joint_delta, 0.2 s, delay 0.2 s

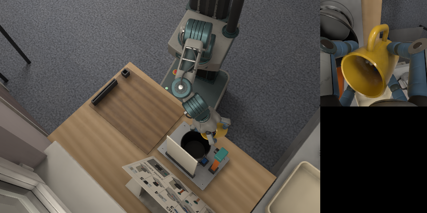R joints -35 26 21 91 -53 66 -60, 515 298 223, -16 30 -94, -45 82 34, 79, tips 0 -50 156, 47 0 157, 0 48 157, -51 0 157. Torso joints 588. Base. Camera 967 345 1405, -34 -23 -91, -46 89 -5

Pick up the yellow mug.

R582442598398305459809485t500523494i464498486m503465487r535498489 B500500500
